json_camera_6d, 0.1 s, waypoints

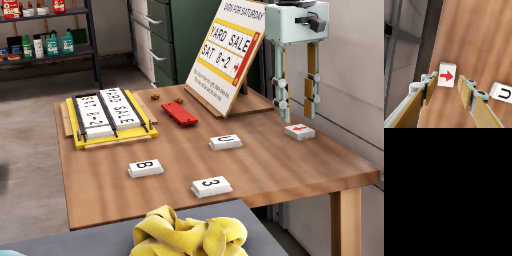R 242 -43 1360, 6 95 31, -94 16 -30, 52. Camera 456, -9 -95 -30
{"arm": {"position": [0.242, -0.043, 1.360], "rotation": [0.338, 0.269, -0.902, -0.939, 0.161, -0.304], "gripper": 0.052}}

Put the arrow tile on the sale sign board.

{"arm": {"position": [0.246, -0.035, 1.362], "rotation": [0.337, 0.263, -0.904, -0.938, 0.177, -0.298], "gripper": 0.052}}
